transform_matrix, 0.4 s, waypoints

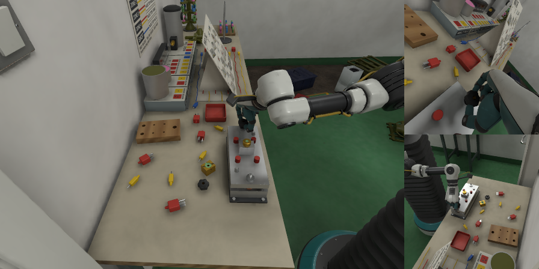R 408 -487 85, 1 0 -100, -6 -100 0, 15, tips 17 26 106, 17 67 107, 6 45 63, -10 42 56, -22 42 51. Base. Camera 701 2 550, -21 -71 -67, -95 32 -4
matrix: 0.998 -0.059 0.014 0.408 -0.059 -0.998 0.002 -0.487 0.014 -0.003 -1.000 0.085; gripper: 0.015; thumb: 0.017 0.026 0.106; index: 0.017 0.067 0.107; middle: 0.006 0.045 0.063; ring: -0.010 0.042 0.056; little: -0.022 0.042 0.051
base: 0.000 0.000 0.000

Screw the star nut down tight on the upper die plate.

matrix: 0.843 -0.539 0.000 0.409 -0.539 -0.843 0.001 -0.487 -0.001 -0.001 -1.000 0.084; thumb: 0.017 0.025 0.106; index: 0.017 0.068 0.107; middle: 0.006 0.045 0.062; ring: -0.010 0.043 0.056; little: -0.021 0.041 0.051
